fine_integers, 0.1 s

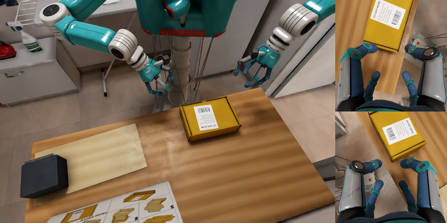R 460 -51 175, 10 61 -78, 61 -66 -44, 50, tips 0 -32 124, 31 0 123, 0 32 123, -32 0 123. L 423 243 204, 23 -35 -91, -24 -92 30, 69, tips 0 41 123, 42 0 123, 0 -41 123, -42 0 123. Base. Camera 864 -11 708, -49 -4 -87, -7 100 -1
45966,-5059,17467,-23946,-7684,-4003,4988,0,-3159,12350,3137,0,12290,0,3168,12309,-3157,0,12350,42299,24253,20416,27624,-2903,3908,6934,0,4128,12314,4167,0,12349,0,-4146,12330,-4155,0,12331,0,0,0

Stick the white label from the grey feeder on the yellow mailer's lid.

done
